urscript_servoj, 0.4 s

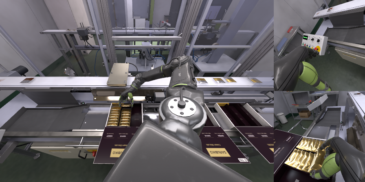R joints 77 81 -114 86 158 -55 -56, 355 -351 79, -37 56 -74, 83 55 0, 45, tips 15 5 125, 15 88 125, 6 44 69, -10 41 61, -21 40 55. L joints 83 59 -50 120 72 -100 52, 451 252 360, 0 0 -100, -100 0 0, 96, tips 15 12 123, 21 -106 124, 4 -106 125, -13 -107 122, -28 -104 102. Torso joints 388. Base. Head -56 45. Camera 68 -69 624, 39 -58 -71, -83 -56 0
servoj([1.3525, 1.4064, -1.9829, 1.4993, 2.7522, -0.9552, -0.9693]) # right
rq_move(135) # right
set_thumb([0.015, 0.005, 0.125]) # right
set_index([0.015, 0.088, 0.125]) # right
set_middle([0.006, 0.044, 0.069]) # right
set_ring([-0.010, 0.041, 0.061]) # right
set_little([-0.021, 0.040, 0.055]) # right
servoj([1.4411, 1.0302, -0.8715, 2.0941, 1.2493, -1.7513, 0.8989]) # left
rq_move(0) # left
set_thumb([0.015, 0.012, 0.123]) # left
set_index([0.021, -0.106, 0.124]) # left
set_middle([0.004, -0.106, 0.125]) # left
set_ring([-0.013, -0.107, 0.122]) # left
set_little([-0.028, -0.104, 0.102]) # left
set_torso([0.388])
set_base([0.000, 0.000, 0.0000])
set_head([-0.9761, 0.7854])

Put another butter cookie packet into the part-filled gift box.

servoj([1.3383, 1.3987, -1.9821, 1.4870, 2.7766, -0.9602, -0.9891]) # right
rq_move(173) # right
set_thumb([0.015, 0.008, 0.125]) # right
set_index([0.015, 0.085, 0.125]) # right
servoj([1.4410, 1.0299, -0.8719, 2.0932, 1.2493, -1.7512, 0.8986]) # left
set_base([0.000, 0.000, 0.0001])
set_head([-0.9731, 0.7853])
